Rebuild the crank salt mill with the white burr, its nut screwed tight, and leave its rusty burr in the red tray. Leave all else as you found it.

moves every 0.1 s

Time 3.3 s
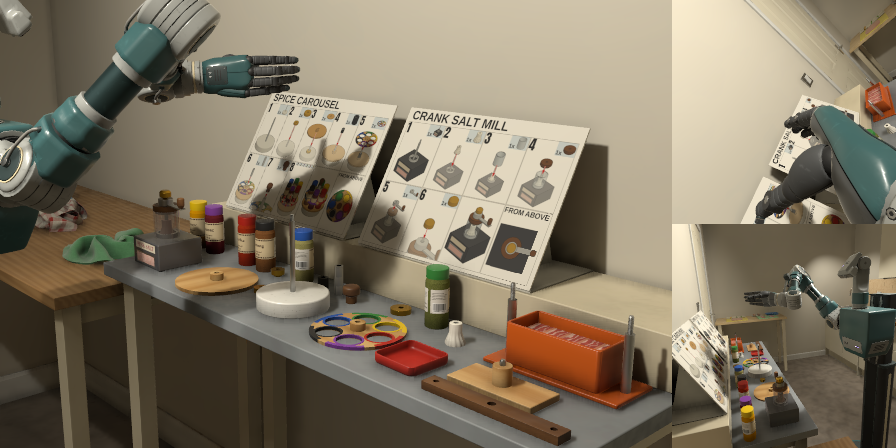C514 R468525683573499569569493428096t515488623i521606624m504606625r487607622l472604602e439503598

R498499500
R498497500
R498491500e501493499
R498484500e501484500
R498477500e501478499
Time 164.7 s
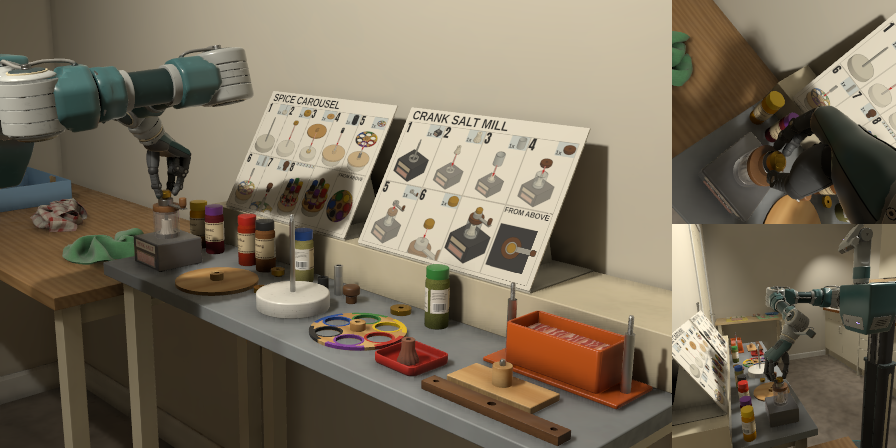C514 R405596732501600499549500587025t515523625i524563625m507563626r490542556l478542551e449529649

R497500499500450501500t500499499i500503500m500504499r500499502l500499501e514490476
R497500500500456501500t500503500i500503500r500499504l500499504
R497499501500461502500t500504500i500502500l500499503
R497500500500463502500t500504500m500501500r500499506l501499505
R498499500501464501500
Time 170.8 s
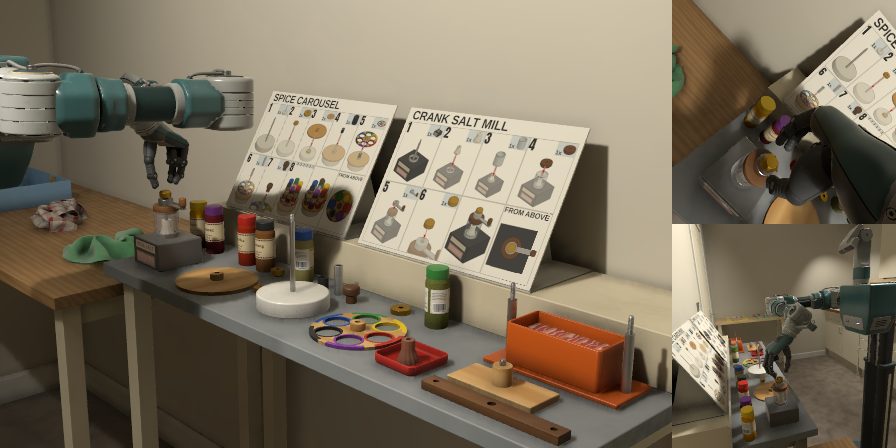C514 R405590732501600503555497583039t515517624i524571625m507571625r490542559l478540553e450540649

R495475479515500496500t500497500r500499504l501499503
R494480477517500496500m499502500l500500502e512497480
R493485476517499496500t500502500r500500502l500500502e511500480
R493485477517499496500e510503481
R493486478517500496500r500500502e508505484
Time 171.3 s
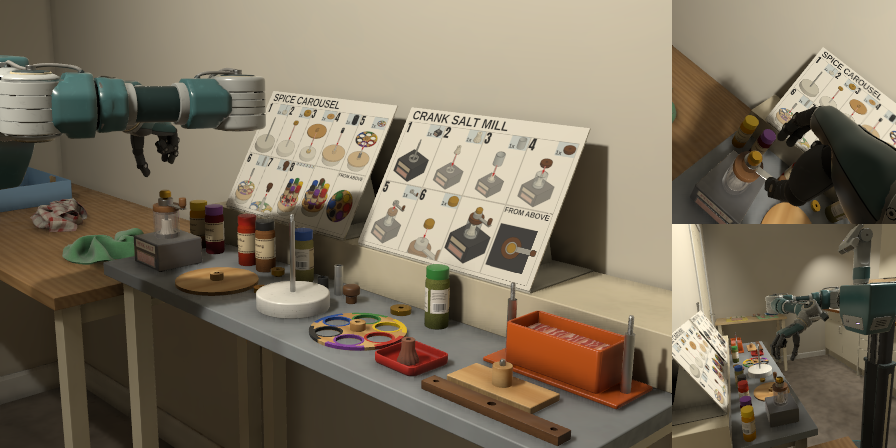C514 R403579720507593535553466578050t515514624i524579625m506579625r490541564l478539558e456539640

R493486479516500497500r500500502l500500502e506505486
R494490484513500498500e505503489
R496494489509500498500e504503492
R498497495e503503495
hold
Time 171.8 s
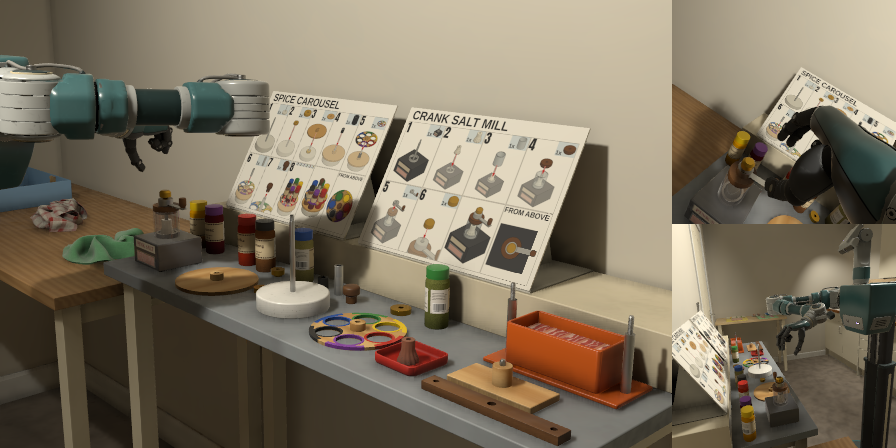C514 R402574714510586551552452571050t515514624i524579625m506579625r490541566l478539559e458541635

hold
R498500500
hold
hold
hold
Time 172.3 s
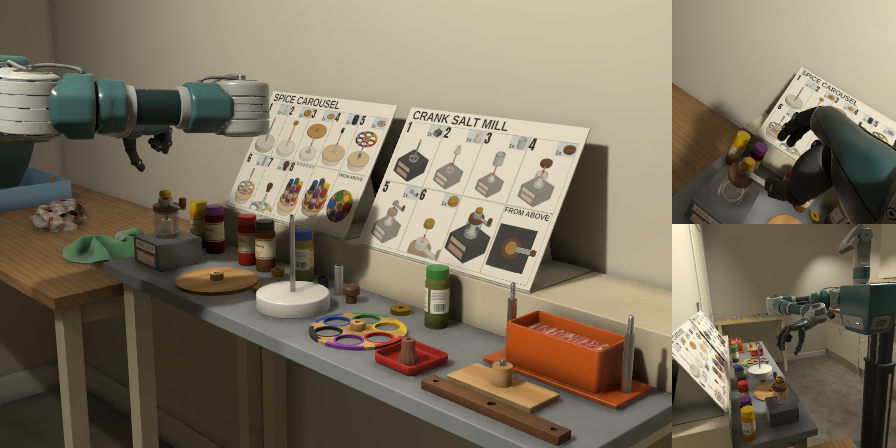C514 R402574714510586550552452571050t515514624i524579625m506579625r490541566l478539559e458541635

hold
hold
hold
hold
hold
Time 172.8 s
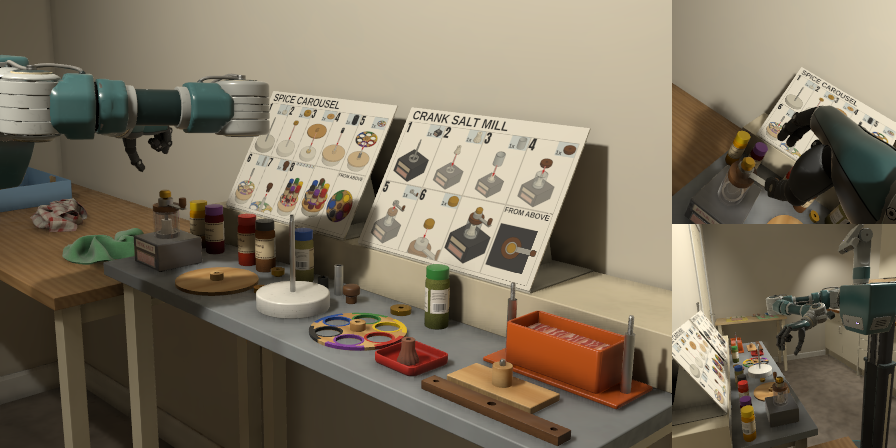C514 R402574714510586550552452571050t515514624i524579625m506579625r490541566l478539559e458541635

done
